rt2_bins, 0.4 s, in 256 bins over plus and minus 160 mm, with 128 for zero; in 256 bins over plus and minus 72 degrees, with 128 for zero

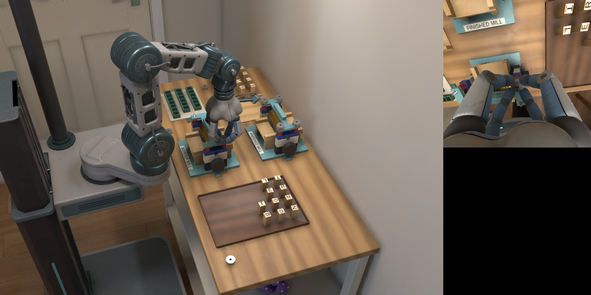R 429 -32 139, 0 0 -100, -82 -57 0, 20, tips 0 -19 157, 20 0 157, 0 20 157, -20 0 157. Base. Camera 52 -1112 1141, 24 70 -68, 95 -32 0

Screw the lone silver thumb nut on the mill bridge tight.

0 128 127 128 128 128 128 200 128 120 129 138 128 130 128 137 130 118 128 130 128 128 128
